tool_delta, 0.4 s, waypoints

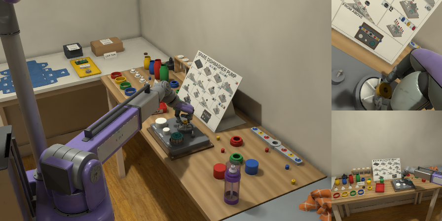R 49 933 1501, -1 100 1, 96 1 28, 3, tips 15 31 122, 16 64 123, 7 32 71, -8 28 65, -17 31 57. Base. Camera 1856, -2 50 87, 100 5 0

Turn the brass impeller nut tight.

R500500500498500597497t503517494i502482495m500500499r500501498l501500501 B500500500
